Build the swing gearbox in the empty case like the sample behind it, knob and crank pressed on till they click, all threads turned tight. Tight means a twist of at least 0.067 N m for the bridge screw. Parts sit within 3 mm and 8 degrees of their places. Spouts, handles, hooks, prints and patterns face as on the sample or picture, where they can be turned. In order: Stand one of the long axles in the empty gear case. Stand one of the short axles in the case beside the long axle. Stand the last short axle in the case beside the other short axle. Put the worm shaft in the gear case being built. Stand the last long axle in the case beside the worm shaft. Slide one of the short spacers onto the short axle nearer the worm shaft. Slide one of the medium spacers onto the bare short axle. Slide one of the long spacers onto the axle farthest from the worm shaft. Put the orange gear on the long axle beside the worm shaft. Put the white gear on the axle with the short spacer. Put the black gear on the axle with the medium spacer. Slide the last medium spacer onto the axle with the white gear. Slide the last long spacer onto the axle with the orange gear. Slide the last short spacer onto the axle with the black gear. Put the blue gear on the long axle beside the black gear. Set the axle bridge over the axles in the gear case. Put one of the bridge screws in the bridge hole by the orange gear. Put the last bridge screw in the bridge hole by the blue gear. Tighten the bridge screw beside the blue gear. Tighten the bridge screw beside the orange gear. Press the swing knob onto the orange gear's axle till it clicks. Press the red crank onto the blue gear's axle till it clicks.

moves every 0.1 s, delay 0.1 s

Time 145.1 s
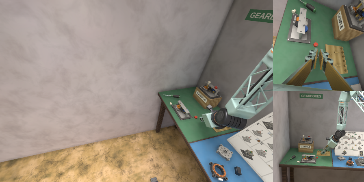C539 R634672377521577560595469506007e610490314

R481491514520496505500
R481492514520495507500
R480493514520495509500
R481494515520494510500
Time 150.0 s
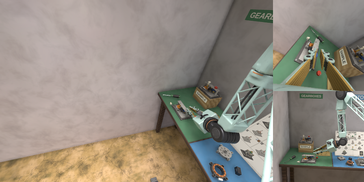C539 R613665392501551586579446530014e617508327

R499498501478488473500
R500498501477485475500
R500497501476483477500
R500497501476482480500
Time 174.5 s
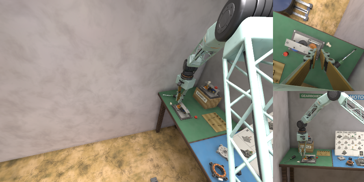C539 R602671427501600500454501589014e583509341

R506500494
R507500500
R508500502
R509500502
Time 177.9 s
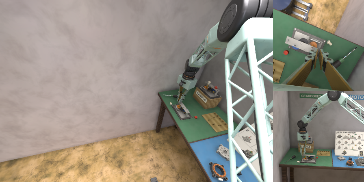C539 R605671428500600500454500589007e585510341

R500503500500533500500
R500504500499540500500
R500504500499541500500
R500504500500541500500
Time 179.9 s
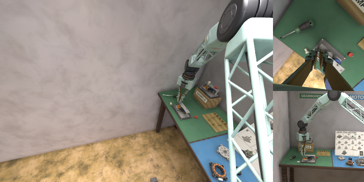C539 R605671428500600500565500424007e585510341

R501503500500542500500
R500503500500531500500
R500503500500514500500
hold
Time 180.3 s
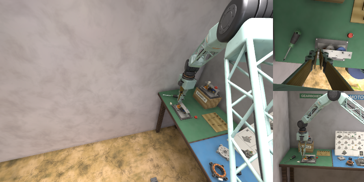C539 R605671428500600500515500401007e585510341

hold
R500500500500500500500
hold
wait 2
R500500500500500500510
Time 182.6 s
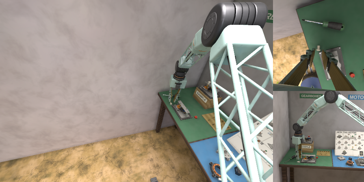C539 R590677433500600499599500484030e576515346

hold
hold
hold
hold
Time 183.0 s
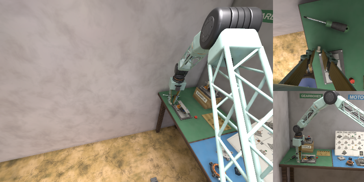C539 R589681433500600500599500490030e576517347

hold
hold
R500499500
hold
hold
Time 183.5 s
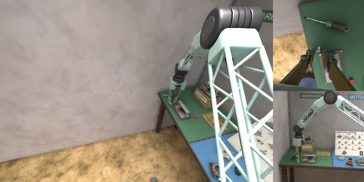C539 R589681433500600500599500489030e576517347

hold
R500508500499501500500
R500515500
R500516500500501500500
R500511499
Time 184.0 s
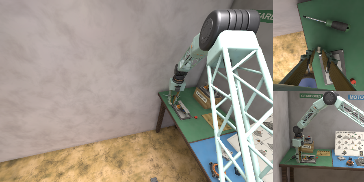C539 R589684433500600499599500489030e576519348

R500506499
hold
hold
R500502500500500500478
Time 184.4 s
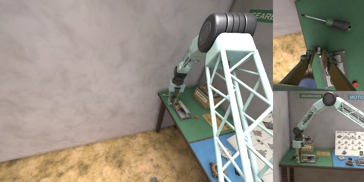C539 R590687433500600500599500488030e577521349

hold
hold
hold
hold
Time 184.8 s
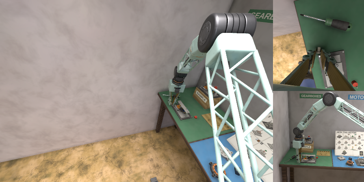C539 R590687433500600500599500488020e576521350

hold
hold
hold
R496495499499495497500
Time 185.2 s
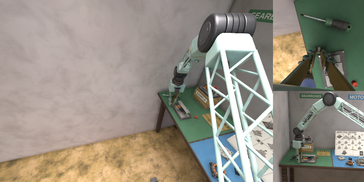C539 R590687433501600500599499488019e576521350

R494489497497490492500
R492487495495486487500
R494489493493484484500
R494490493491483483500
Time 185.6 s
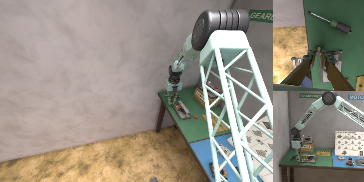C539 R588683432513599496599487505019e570519349

R494488493490482482500
R496489493489483482500
R497488492488483482500
R500488492486484483500
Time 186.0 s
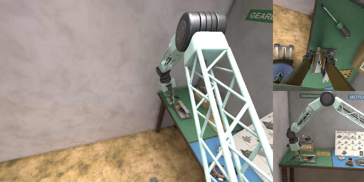C539 R586678428538592489588467533019e556520351

R501487492485484484500
R504487492485485484500
R506488493484486484500
R508489494483486484500
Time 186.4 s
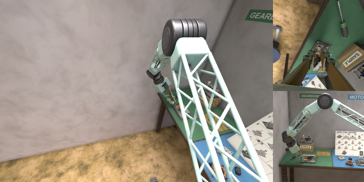C539 R586673425560578483569460560019e544525353

R509489494482487484500
R510490495482488484500
R512491497481489484500
R513492496480490484500
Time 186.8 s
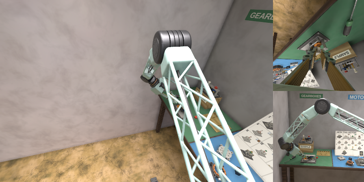C539 R591668422578559478548467581019e537534357

R513493497479491485500
R513494498479492485500
R514496498479493485500
R512499499482495487500
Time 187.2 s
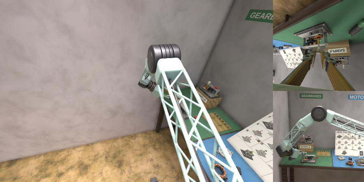C539 R596665421590536475532487594019e533547362

R509503500485496489500
R505503500
R502501499497499497500
hold
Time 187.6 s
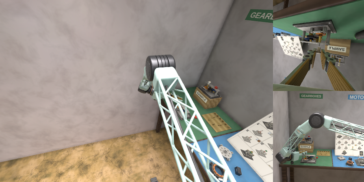C539 R599666421594520474527500596019e532560366

hold
hold
R501502500
R501504500
R501506500
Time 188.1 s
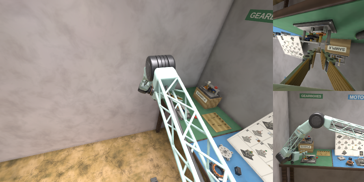C539 R599666421594520474527500596019e532561366

R500506500
R500506500
R500505500500499500500
R500505500
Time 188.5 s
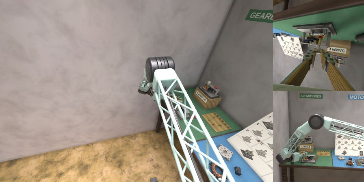C539 R600669421594520473527501596019e532563367

hold
hold
R500503500
R500505500
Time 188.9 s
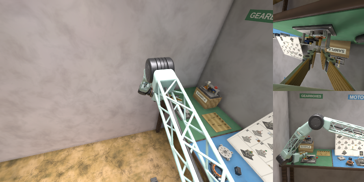C539 R600670421595519474526501597019e531564367

R500506500
R500508500
hold
hold
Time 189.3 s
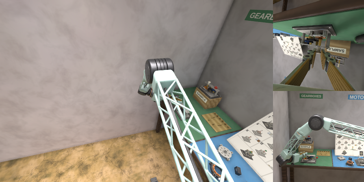C539 R600670421595518474526500596019e531565368

R500510500
R500512500
R501514500
R501515500
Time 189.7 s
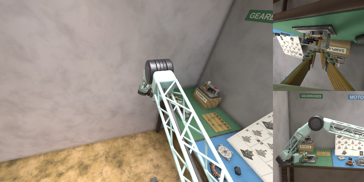C539 R600670421595517474526500596019e531566368

hold
R501515499
hold
hold
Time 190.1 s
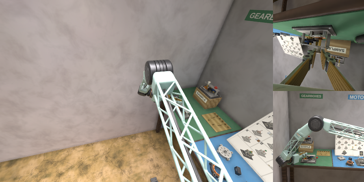C539 R599670421595516474526500596019e531567368

R501507500
R501501500501500504510
R501500500501500503505
hold
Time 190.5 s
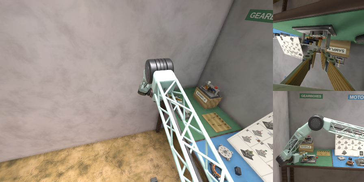C539 R600670421595518474526500597019e531565367

hold
hold
hold
hold
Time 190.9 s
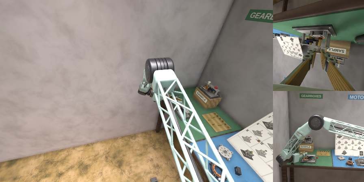C539 R600670421595519474526500596023e531564367

hold
R500498500501500501500
R500489499503501503500
R502479498505501505510
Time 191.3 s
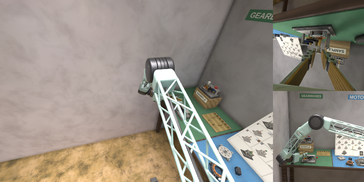C539 R600670421594520474526500596025e531563367

R507477494509502509500
R512482491513504514500
R517487487514505516500
R519493485514505516500
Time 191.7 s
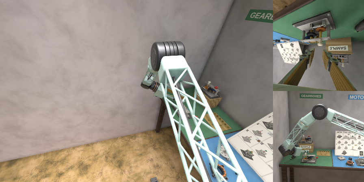C539 R604661418590537476530489595035e536544362

R520498484514506516500
R520500484514507516500
R520502484513508517500
R520505484512508517500
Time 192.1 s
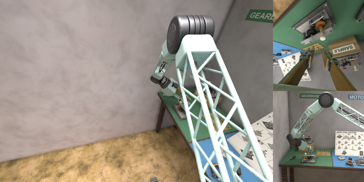C539 R612660411577560480541477588035e548522352

R521506484512508517500
R520508485512509517500
R519508485511509517500
R519510485510509517500
